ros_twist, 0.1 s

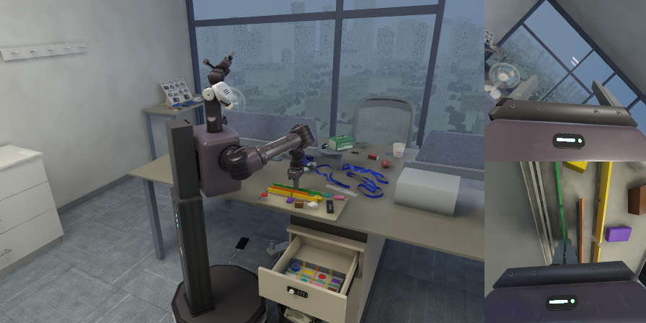R 492 13 340, 0 0 -100, -81 -59 0, 2. L 295 442 998, 56 77 30, 46 -60 65, 110. Base. Camera -390 -1376 1179, 35 86 -38, 92 -40 -5

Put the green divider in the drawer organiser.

right_twist: {linear: {x: 0.001, y: 0.000, z: 0.080}, angular: {x: 0.00, y: 0.00, z: 0.00}}
right_gripper: {position: 0.000}
left_twist: {linear: {x: 0.004, y: 0.000, z: -0.001}, angular: {x: 0.00, y: 0.00, z: 0.00}}
left_gripper: {position: 0.110}
cmd_vel: {linear: {x: 0.000, y: 0.000}, angular: {z: 0.00}}
